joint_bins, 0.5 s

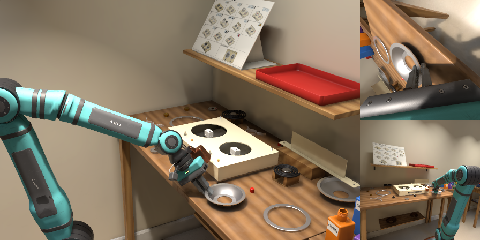R joints 40 -20 134 -30 32 -45, 399 -357 22, 28 -58 -76, -34 68 -65, 9. Base. Camera -606 -1194 826, 67 64 -38, 69 -72 -1

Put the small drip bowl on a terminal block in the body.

123 124 111 137 148 119 0 128 128 128
